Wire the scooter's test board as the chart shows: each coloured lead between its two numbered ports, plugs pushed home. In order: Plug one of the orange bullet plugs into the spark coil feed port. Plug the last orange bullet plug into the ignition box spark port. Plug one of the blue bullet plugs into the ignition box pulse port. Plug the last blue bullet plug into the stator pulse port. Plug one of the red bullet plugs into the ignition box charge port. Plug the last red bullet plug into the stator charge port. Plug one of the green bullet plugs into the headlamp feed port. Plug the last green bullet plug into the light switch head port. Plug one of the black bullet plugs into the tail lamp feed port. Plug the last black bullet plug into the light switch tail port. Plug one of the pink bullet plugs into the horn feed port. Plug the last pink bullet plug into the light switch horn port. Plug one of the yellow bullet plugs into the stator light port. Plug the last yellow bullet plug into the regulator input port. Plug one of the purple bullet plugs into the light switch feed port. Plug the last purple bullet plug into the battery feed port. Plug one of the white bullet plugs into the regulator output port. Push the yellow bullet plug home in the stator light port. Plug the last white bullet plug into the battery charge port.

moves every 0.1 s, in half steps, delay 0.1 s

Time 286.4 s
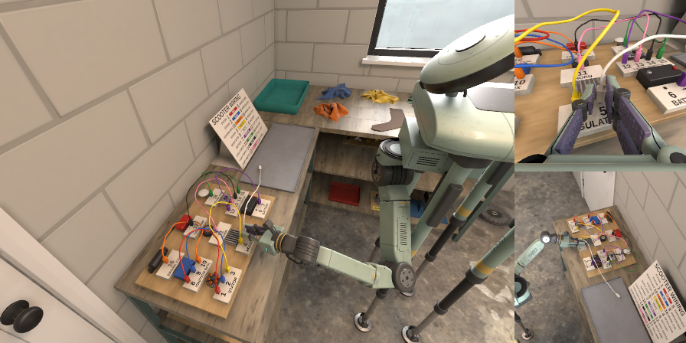C540 R480681390423533555558500581013e606704355

hold
hold
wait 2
R500508500
R500516500501500497500
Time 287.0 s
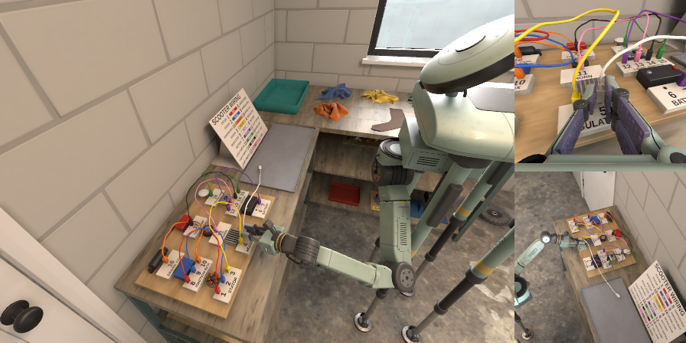C540 R480681390423533555558500581012e606705355

R500526500
R498532501
R498528501
R498520501
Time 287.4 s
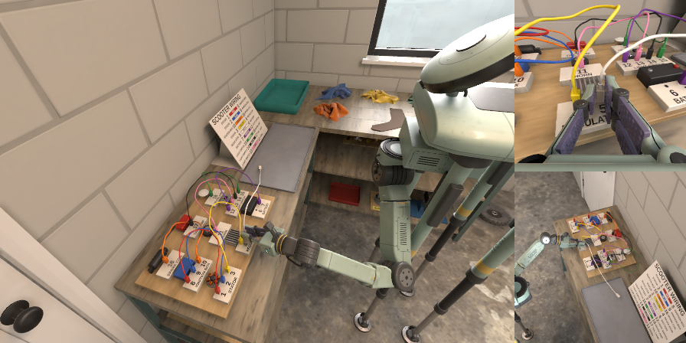C540 R480683390423531555558500581012e607706357

R500510500
R500498500
R500496500
hold
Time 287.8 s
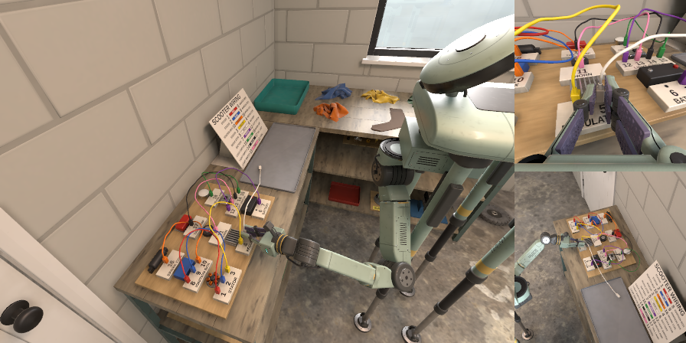C540 R480683390423533555558499581012e606705356

hold
R500498500502500499510
R500500500502500499508
R500504500
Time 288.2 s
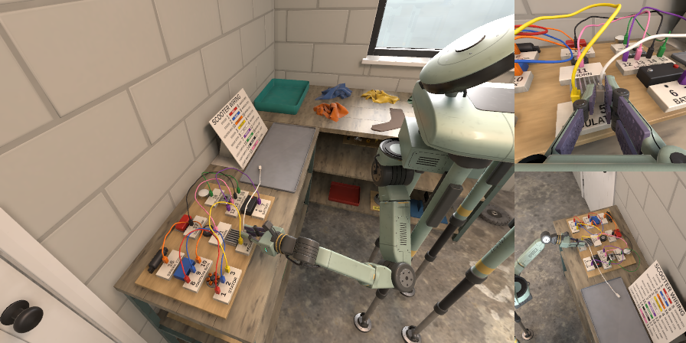C540 R480683390424533555558498581017e606705355

hold
hold
hold
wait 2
R510496492500500500504
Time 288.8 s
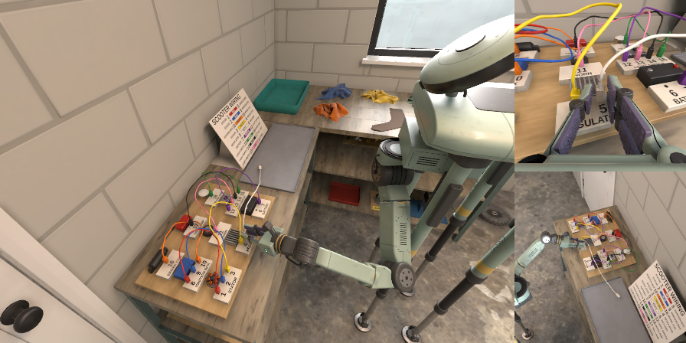C540 R480683390424533556558498581020e606705356

R523490481
R539482460498498501500
R547476442498494501500
R533476422500490500500
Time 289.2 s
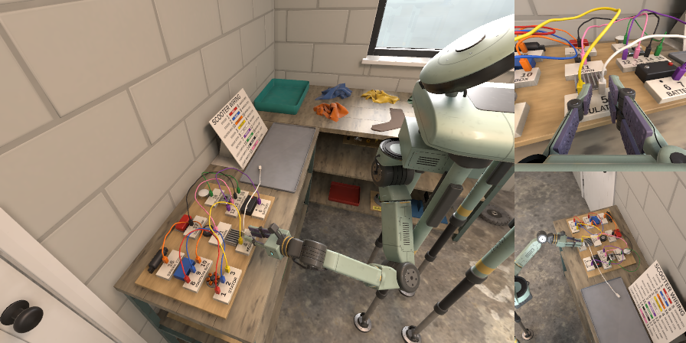C540 R486680383423534554557499582024e612705355

R512482406500486500500
R489490395500484500500
R472494395498482501500
R457500412497484499500
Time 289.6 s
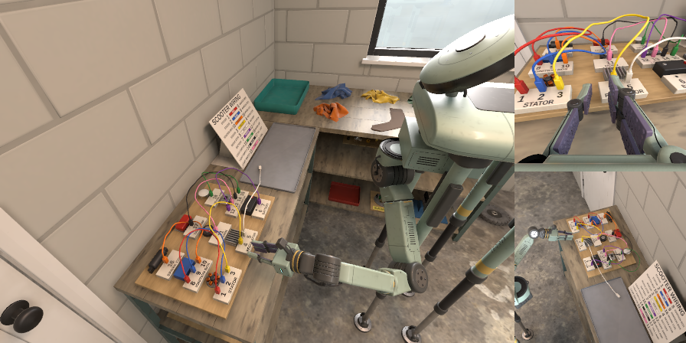C540 R486677363417534545548499588024e613701352

R448506430497486499500
R447512460498490501500
R449516485
R460514502
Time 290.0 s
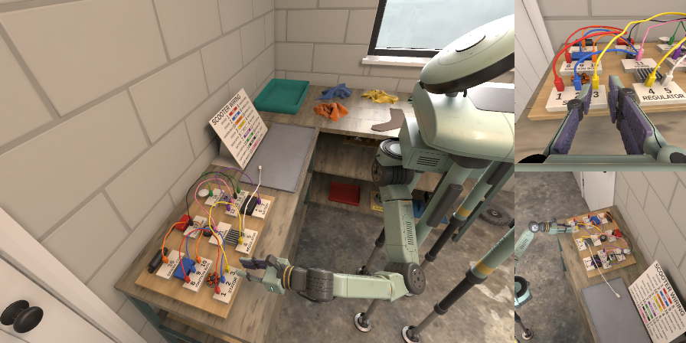C540 R475679353415534539542500591024e607697350

R474510505500498500500
R489504506
hold
hold
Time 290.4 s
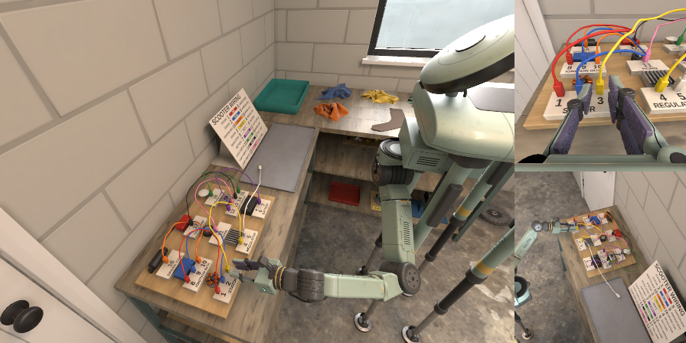C540 R472680353414534539541500591024e604697350

hold
R494502502500500500496
R489504504
R481508507
R478510510
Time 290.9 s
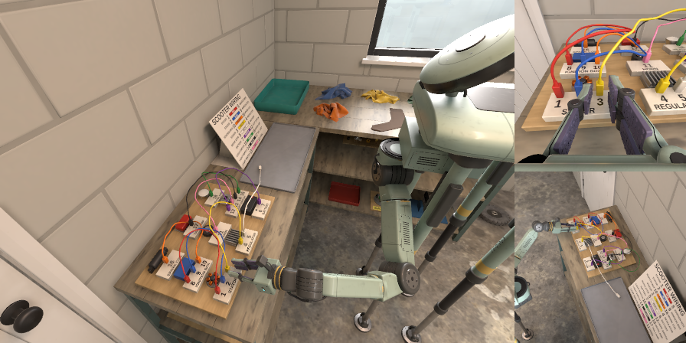C540 R471681354414534539541500591020e603696350

R480508510
R485504506
R491502503
hold
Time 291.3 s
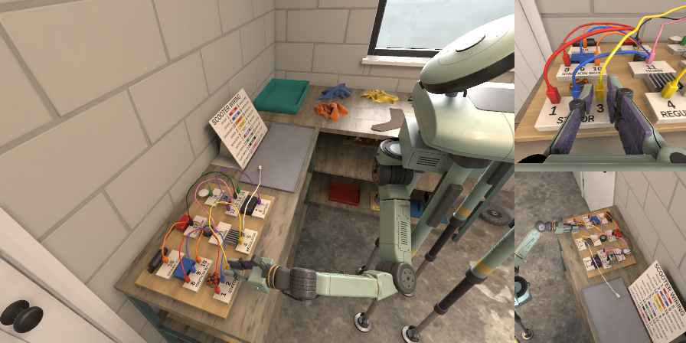C540 R467682356414534539541500591020e601696350

hold
R502500499500500500487
hold
hold
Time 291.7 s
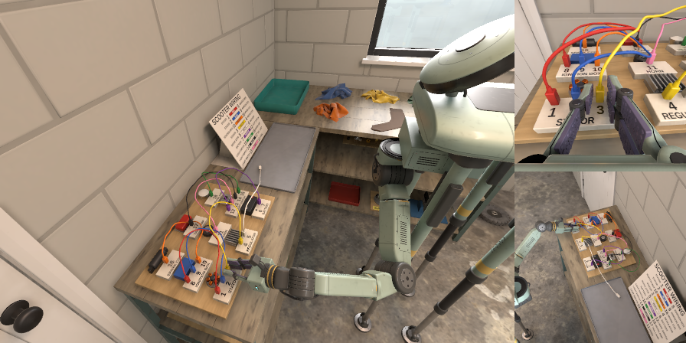C540 R467683356414534539541500591016e601696350

hold
hold
hold
hold
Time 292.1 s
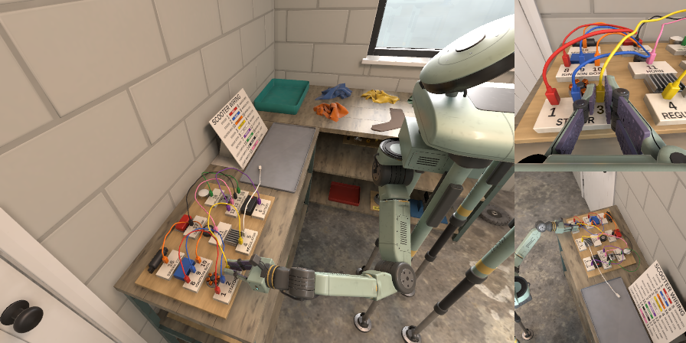C540 R467683356414534539541500591012e601696350

hold
hold
R500504500
R498510501
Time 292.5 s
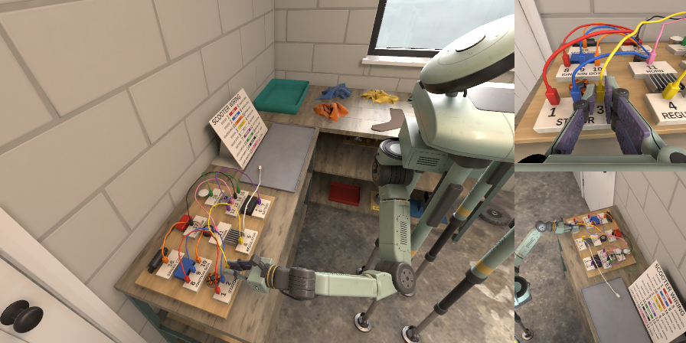C540 R467683356414534539541500591012e601696350

R498514501
R498518501
R498518501
hold
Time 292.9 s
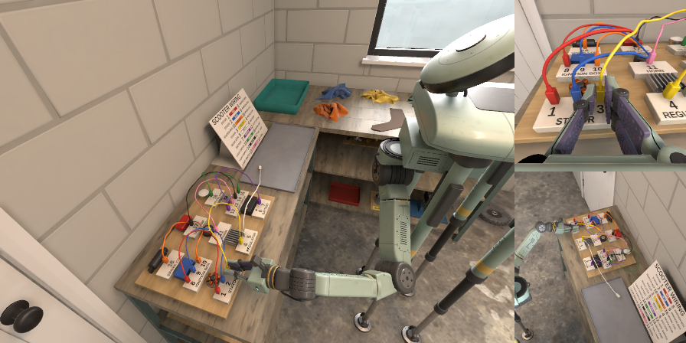C540 R467683356414533539541501591012e601697351

R498508501
R498500501
hold
hold
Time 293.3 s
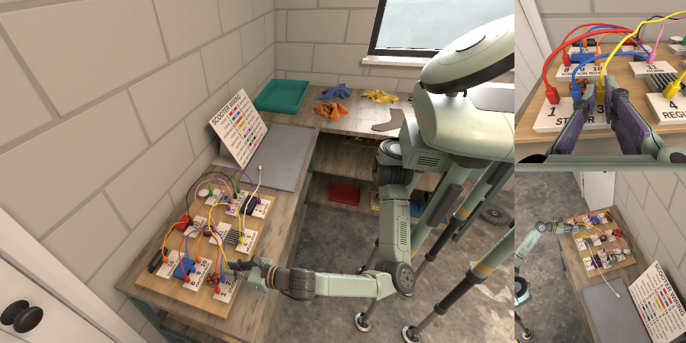C540 R467683356414534539541500591012e601697350

hold
R500500500500500500510
R500502500500500500508
hold
hold
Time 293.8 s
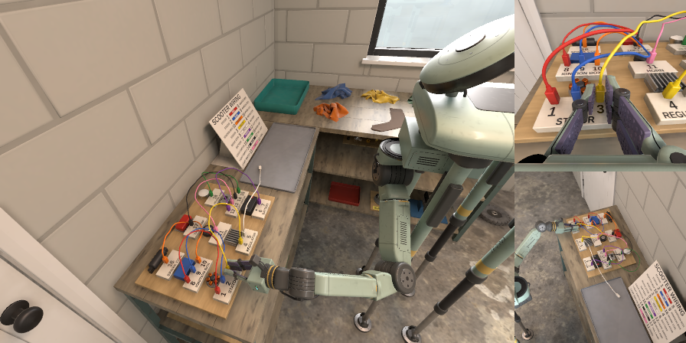C540 R467683356414534539541500591020e601697350

hold
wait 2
R512496493
R527488488
R546470481
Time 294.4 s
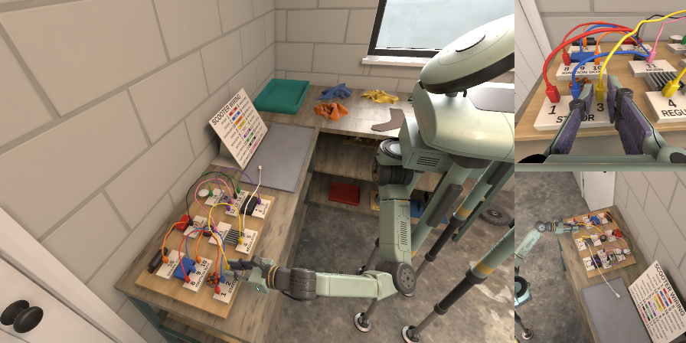C540 R468683355414534539541500591020e601697350

R557452481
R555432486501496497500
R542414497506492493500
R523402511510488486500
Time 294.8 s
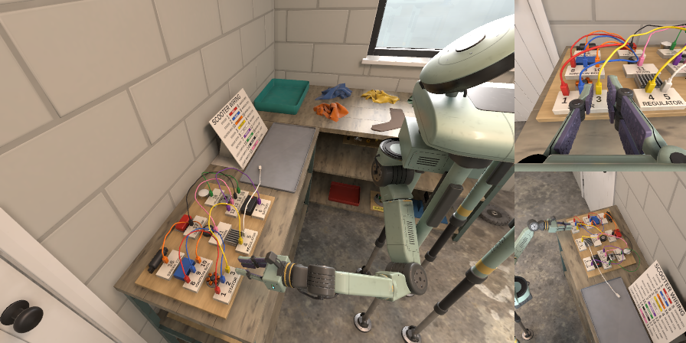C540 R480669352414535536538498592020e609692347

R510398520512482481500
R503398531515478477500
R503402537516476475500
R504410550518474474500
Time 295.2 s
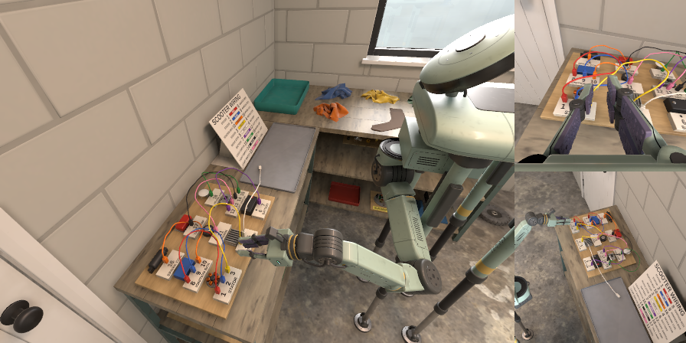C540 R481648357415546528523484596020e606673339

R506422562516474475500
R507436581516474475500
R508454591518474474500
R509474599518474474500
